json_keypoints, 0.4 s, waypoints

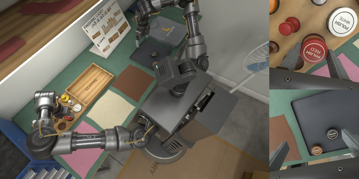R 503 -265 191, 0 0 -100, 10 -100 0, 110. L 540 461 58, 0 -1 -100, -78 -63 1, 53. Base. Camera -1 351 958, 33 -32 -89, -75 -66 -4
{"right": {"points": [503.4, -264.9, 311.0, 496.8, -200.3, 190.9, 509.2, -329.7, 191.0]}, "left": {"points": [540.1, 461.7, 178.5, 511.5, 438.3, 58.7, 568.2, 483.7, 58.3]}, "base": [0.0, 0.0, 0.000]}

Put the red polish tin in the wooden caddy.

{"right": {"points": [503.5, -264.7, 311.0, 496.8, -200.3, 190.8, 509.2, -329.7, 191.1]}, "left": {"points": [539.8, 461.6, 168.4, 513.5, 440.0, 48.5, 565.8, 482.0, 48.3]}}
